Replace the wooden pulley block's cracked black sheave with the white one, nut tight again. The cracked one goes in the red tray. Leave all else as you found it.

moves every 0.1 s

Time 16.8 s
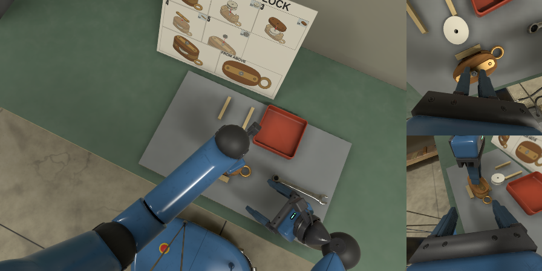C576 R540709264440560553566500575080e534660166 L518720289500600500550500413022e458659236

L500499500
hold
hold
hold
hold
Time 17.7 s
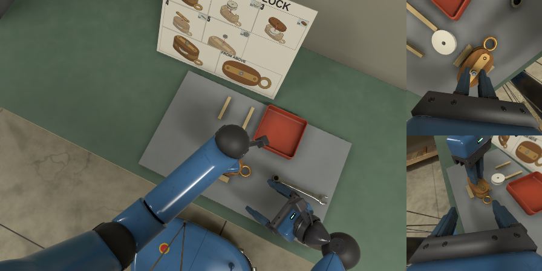C576 R540709264440560553566500575080e534660166 L518720289500600500499500400022e458659236

L500500500500552500500
L500500500500552500500
L500500500500552500500
L500500500500552500500
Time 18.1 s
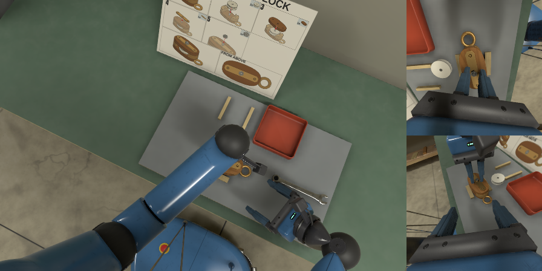C576 R540709264440560553566500575080e534660166 L518720289500600500427500432022e458659236

L500500500500552500500
L500499500500552501500
L500499500500551501500
L500500500500552500500
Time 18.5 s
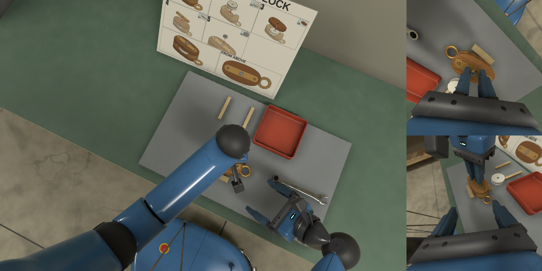C576 R540709264440560553566500575080e534660166 L518719289500600500400500505022e458659236

L500500500500552500500
L500500500500552500500
L500500500500552500500
L500500500500551500500
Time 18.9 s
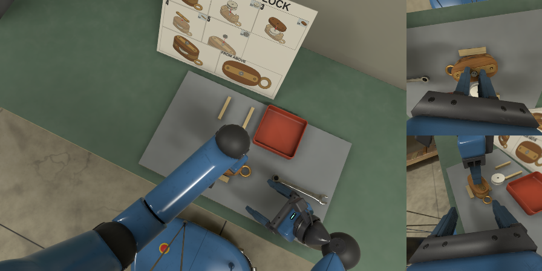C576 R540709264440560553566500575080e534660166 L518720289500600500434500576022e458659236

L500499500500552500500
L500499500500552500500
L500500500500552500500
L500500500500552500500
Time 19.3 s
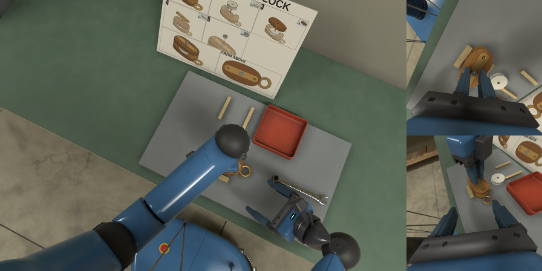C576 R540709264440560553566500575080e534660166 L518720289500600500499500600022e458659236

L500500500500552500500
L500500500500552500500
L500500500500552500500
L500499500500552500500
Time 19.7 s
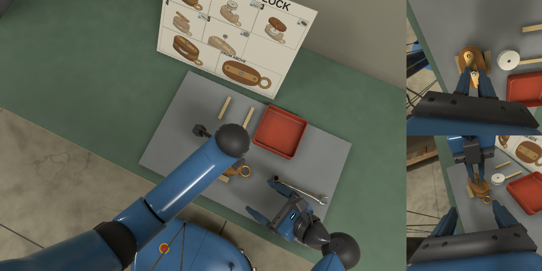C576 R540709264440560553566500575080e534660166 L518720289500600500578500563022e458659236

L500499500500551500500
L500500500501548500478
L500500500501532500500
L500500500500513500500
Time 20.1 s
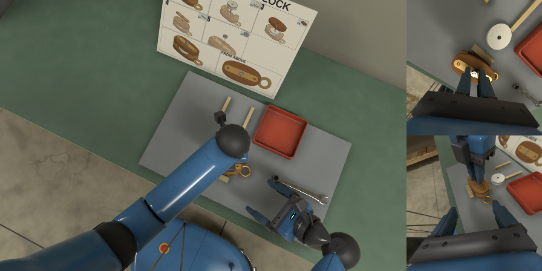C576 R540709264440560553566500575080e534660166 L518720289500600500600500501013e458659236

L500500500500504500500
hold
hold
hold
hold
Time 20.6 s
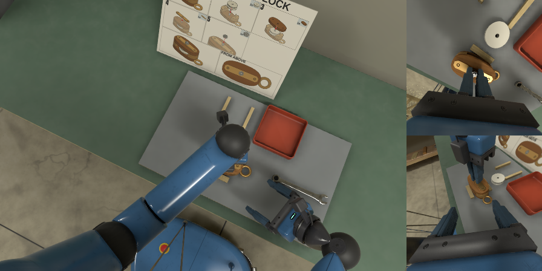C576 R540709264440560553566500575080e534660166 L518720289500600500600500498012e458659236

L500500500500477500500
L500500500500455500500
L500499500500449500500
L500499500500448500500
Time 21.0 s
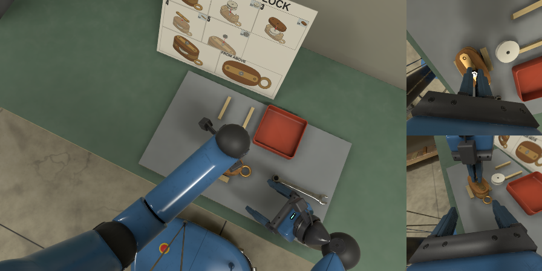C576 R540709264440560553566500575080e534660166 L518720289500600500582500558012e458659236

L500499500500448500500
L500499500500448500500
L500499500500448500500
L500499500500448500500
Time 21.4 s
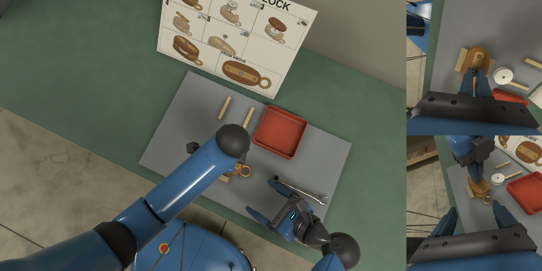C576 R540709264440560553566500575080e534660166 L518720289500600500515500599012e458659236

L501499500500448500500
L501499500500448500500
L500500500501449500500
L500500500501448500500
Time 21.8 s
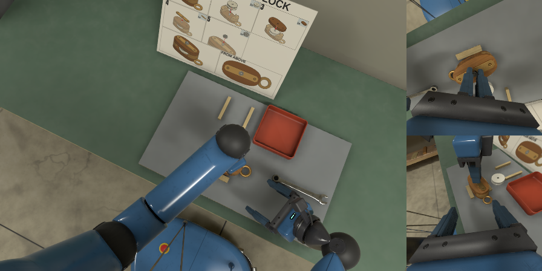C576 R539709264440560553566500575080e534660166 L518720289500600500448500585012e458659236

L500499501500448500500
L500499501500448500500
L500499500501448500500
L500500500501448500500
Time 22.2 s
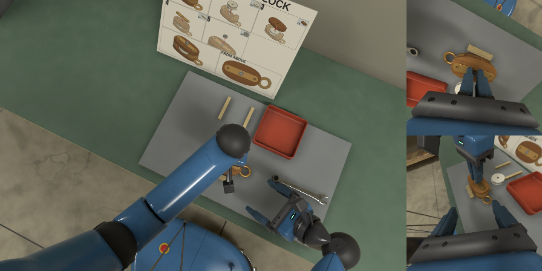C576 R540709264440560553566500575080e534660166 L518719289500600500401500511012e458659236

L500500500500448500500
L500499500500449500500
L500499500500449500500
L500499500500448500500
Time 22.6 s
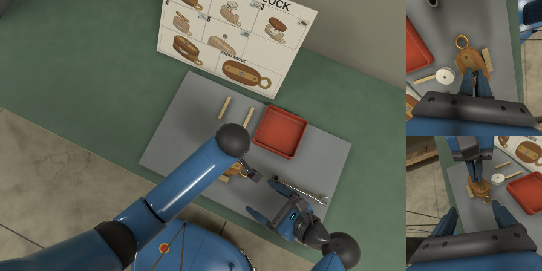C576 R540709264440560553566500575080e534660166 L518719289500600500423500437012e458659236

L500499500500448500500
L500499500500448500500
L500499500500448500500
L500499500500448500500
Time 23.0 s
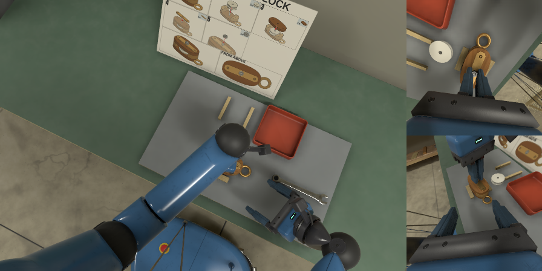C576 R540709264440560553566500575080e534660166 L518719289500600499492500400012e458659236

L500499500500448500500
L500499500500452500510
L500499500500469500500
L500499499500487500500
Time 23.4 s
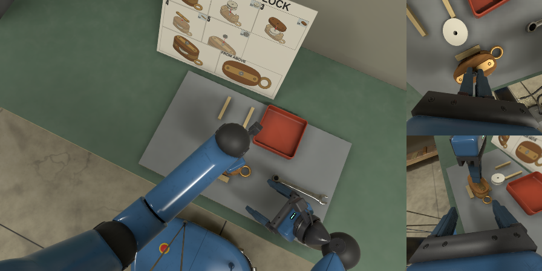C576 R540709264440560553566500575080e534660166 L518719289500600500548500412012e458659236

L500499499500496500500
hold
L500500500
hold
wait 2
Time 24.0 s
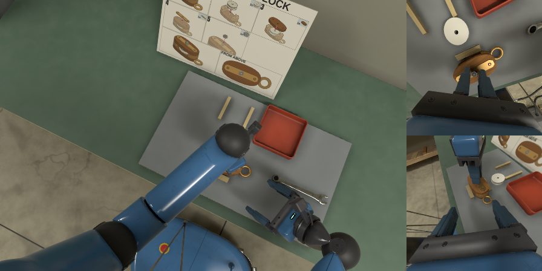C576 R540709264440560553566500575080e534660166 L518719289500600500550500413022e458659236

L500500500500522500500
L500500500500544500500
L499500500500551500500
L499500499500552500500
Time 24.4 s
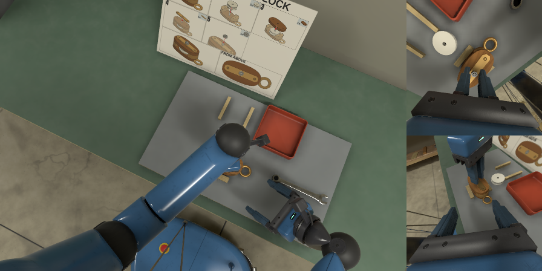C576 R540709264440560553566500575080e534660166 L518719289500600500499500400022e459659236

L500500499500552500500
L500499500500552500500
L500499500500552500500
L500500500500551500500
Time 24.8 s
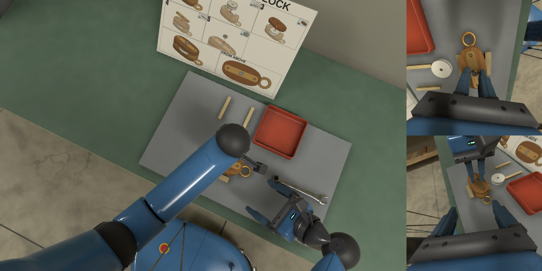C576 R540709264440560553566500575080e534660166 L518719289500600500434500425022e458659236

L500500500500551500500
L500500500500552500500
L500500500500552500500
L500500500500552500500
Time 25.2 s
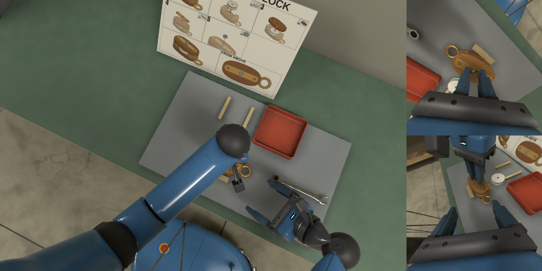C576 R540709264440560553566500575080e534660166 L518719289500600500400500505022e458659236

L499500500500552500500
L499500499500551500500
L500500499500551500500
L500500500500552500500
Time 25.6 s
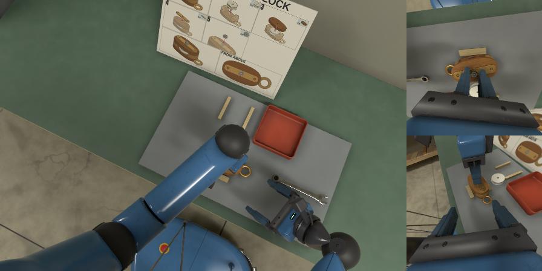C576 R540709264440560553566500575080e534660166 L518720289500600500426500568022e458659236

L500499500500552500500
L500499500500552500500
L500500500500552500500
L500500500500551500500
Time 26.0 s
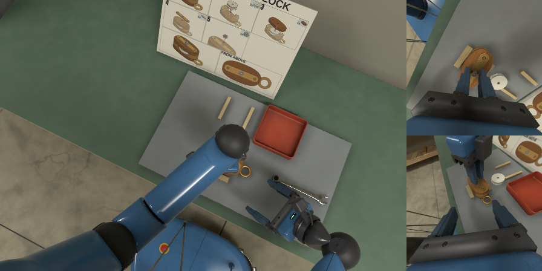C576 R540709264440560553566500575080e534660166 L518719289500600500498500600022e458659236

L500500500500551500500
L500500500500552500500
L500500500500552500500
L500500500500552500500
